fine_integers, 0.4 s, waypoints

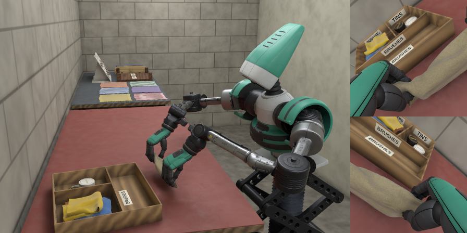R 557 -99 56, -1 11 -99, 99 10 1, 1, tips 14 42 122, 22 58 125, 5 58 125, -13 52 122, -28 54 109. L 551 94 56, -1 -10 -100, -99 10 -1, 0, tips 15 -47 122, 21 -58 126, 4 -53 124, -12 -51 122, -27 -53 109. Base. Camera 892 1213 641, -29 -92 -28, -95 30 0
55732,-9940,5638,-20537,-22745,-1144,123,1359,4160,12236,2202,5775,12514,477,5792,12485,-1259,5173,12165,-2752,5398,10904,55101,9398,5564,20550,-22804,1073,0,1504,-4700,12161,2085,-5828,12566,395,-5260,12381,-1236,-5116,12195,-2711,-5267,10938,0,0,0

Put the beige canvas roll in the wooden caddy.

55775,-9774,5686,-20524,-22769,-1144,15,1840,6558,11080,2029,4180,11856,489,4950,12092,-1259,5165,12166,-2745,5393,10905,55151,9460,5576,20535,-22807,1097,0,1856,-6837,11044,2036,-4055,11849,442,-4825,12171,-1236,-5109,12196,-2701,-5264,10939,429,1182,53
